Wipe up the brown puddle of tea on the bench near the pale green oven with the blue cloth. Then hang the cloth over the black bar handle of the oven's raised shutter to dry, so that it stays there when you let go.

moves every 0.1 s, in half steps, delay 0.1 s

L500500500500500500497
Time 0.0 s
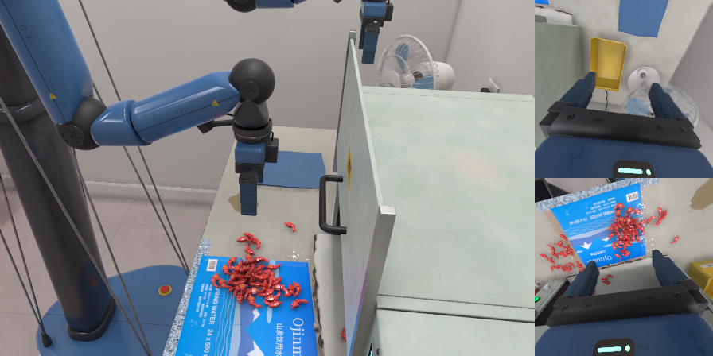C535 R497630416500600500511500599094e422595424 L566595517500600500511500599094e490559525

R499496490500498496500 L490512501501496498500
R499490474501494487500 L476530502501490494492
R496484459499492477500 L460550502503484490500
R494478446500490472500 L447566504505480487494
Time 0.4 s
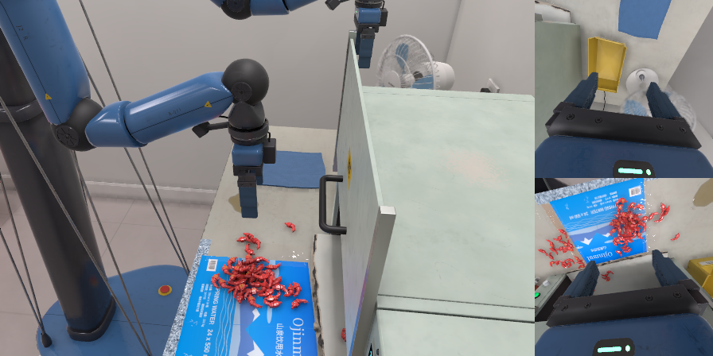C535 R498629412507600500508499600094e420596424 L563599517503600501505499600086e487563525

R496476438500488468500 L440574505503476486500
R497476436501488466500 L440578505503476486495
R496476438500488468500 L441580503506476485500
R496474438498488467500 L442578504504476484494
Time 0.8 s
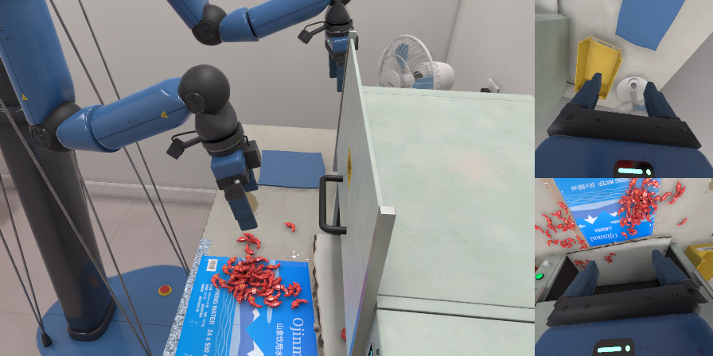C535 R497623398531595503498497600094e410597424 L550616518513599506487496599075e469580526

R497474436498488467500 L441578506503476486500
R496476438500490468500 L439578506505476487495
R494474437502488469500 L439578506506474485500
R491474435503484470500 L440578505504474484494
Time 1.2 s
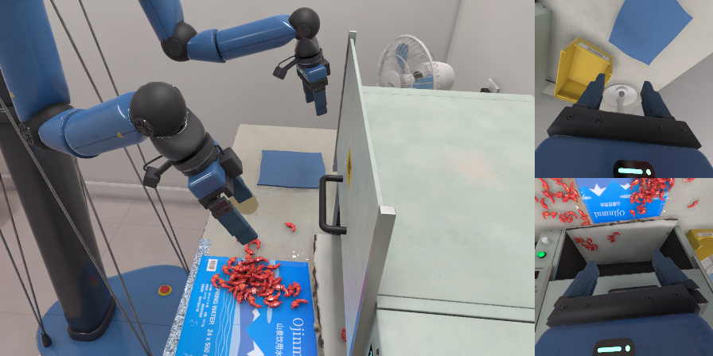C535 R496618385553585507488499599094e405597425 L537634519522597513468495595064e449591527

R490474432507482472500 L440578505503476486500
R490474430508480474500 L441578506503476486496
R488472429508478474500 L444580505504476484500
R488472429509476475500 L444582505505478487500
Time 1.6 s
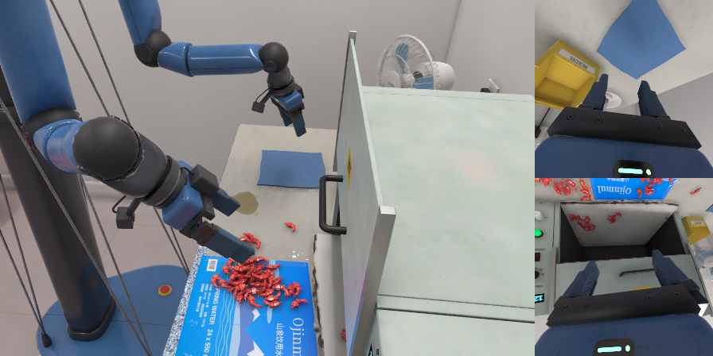C535 R494612369568571521473498596094e409596420 L523651521530593521450496586054e431596529

R485472429509478475500 L444580505504480489500
R483472428509478475500 L447580504501484489500
R482474430509478475500 L456572505502486492500
R484472431508478477500 L466556503501490494500
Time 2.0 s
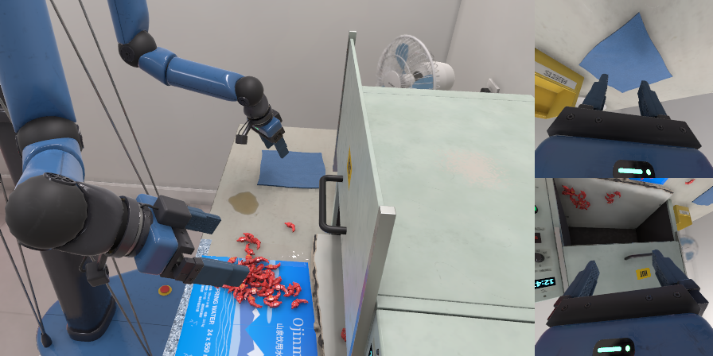C535 R490606353575554538456497590094e415594404 L512669522534590529438499578054e420597532

R487476442506482481500 L478532502500494496500
R491482456504486484500 L493512501
R494488474503492490500 L500502500
R496494491
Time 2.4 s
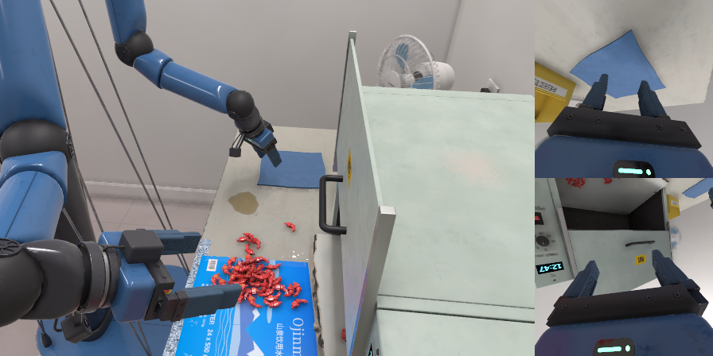C535 R488601341576541550445500583094e418588388 L508675522535588531435500576054e417597532

R498498499500500500500
hold
hold
L498514499
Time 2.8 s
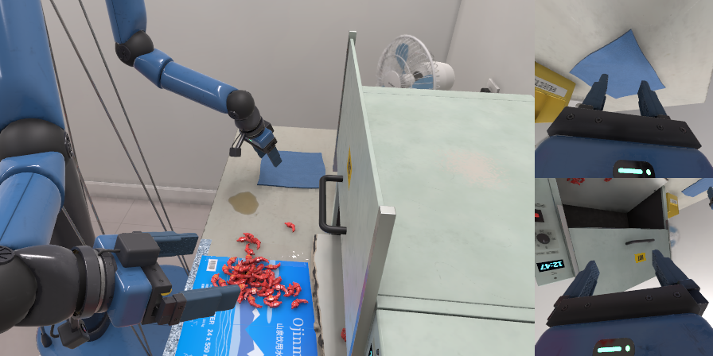C535 R488601341576541551444500583094e418587386 L508675522535588530435500576054e417597532

L498538496
L499550495
R501500503 L500550496
L498544499
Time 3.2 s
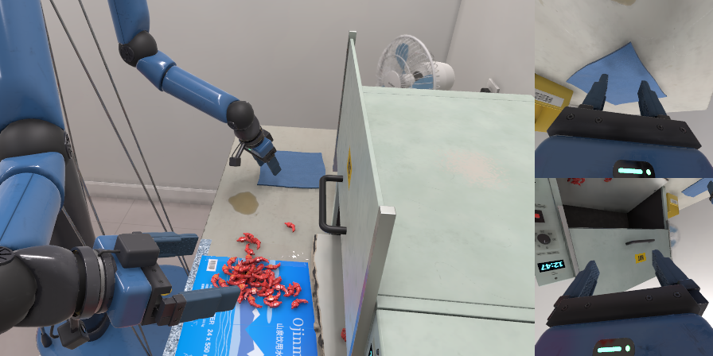C535 R488601341576541551444500583094e418587386 L508684521535588531435500576054e420597531

L498538499
L498526499
hold
hold
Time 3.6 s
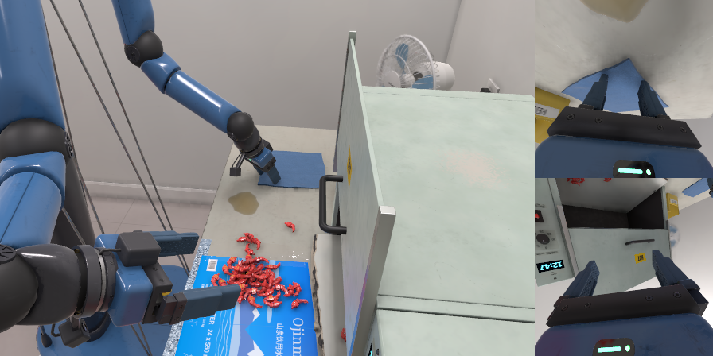C535 R488601341576541551444500583094e418587387 L508690521536588531435500576054e424596529

hold
L497506501500500500487
L497504501
L496504500499500502490
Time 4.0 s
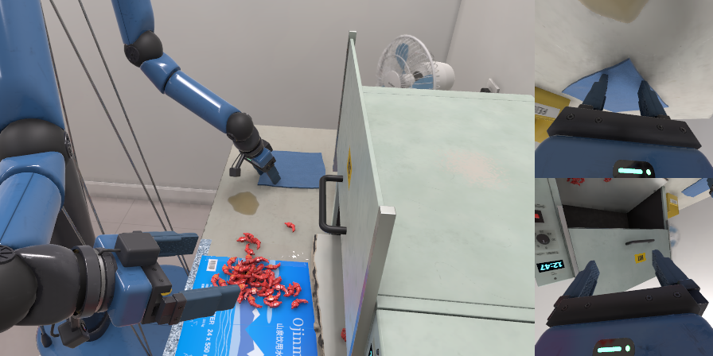C535 R488601341576541551444500583094e418587387 L508690521536588531435500576054e424596529

hold
L497504498
hold
L496504500500500500490
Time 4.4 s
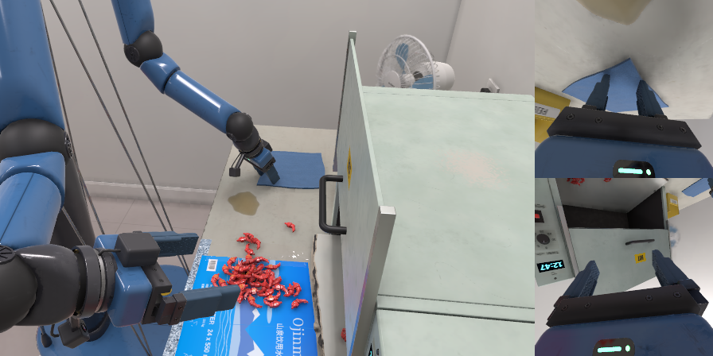C535 R488601341576541551444500583094e418587386 L508690520536588531434500576044e424596529

L494504499500500500490
L494504499499500502490
L496504500499500502490
L496504500501500503490
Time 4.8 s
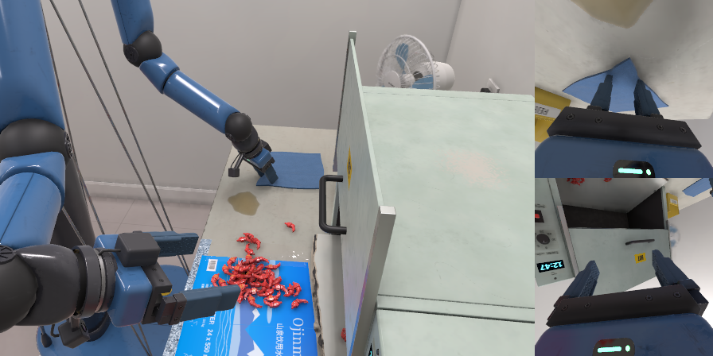C535 R488601341576541551444500583094e418587386 L507690520536588531434501576035e424596530

L497504498502500501490
L497500498500500500490
L496478500499500502490
L497450501499500502490
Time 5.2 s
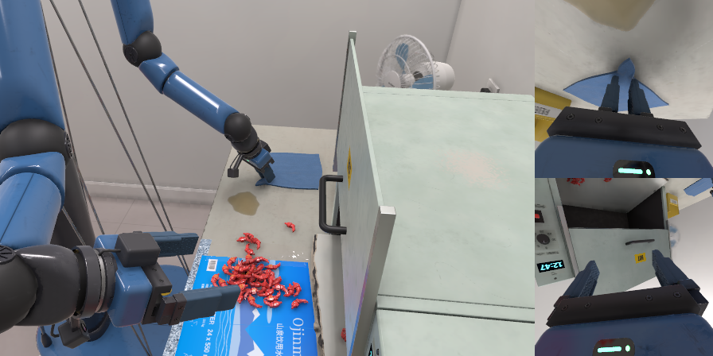C535 R488601341576541551444500583094e418587386 L506689520536588531435500576015e423596530

L498422499500500500493
R498498499 L497404498500500500490
L492400491500502500500
L488400481501504498500
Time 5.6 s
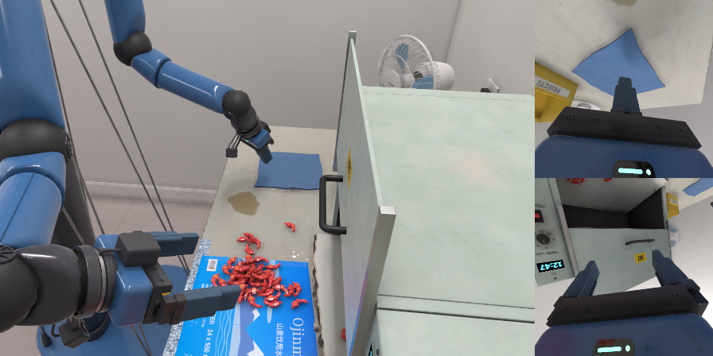C535 R488601341576541551444500583094e418587386 L506671519536588530435500576000e416597533

L482402471503508499500
L477406464503514499500
L471412458501516498500
L469414453501516498500
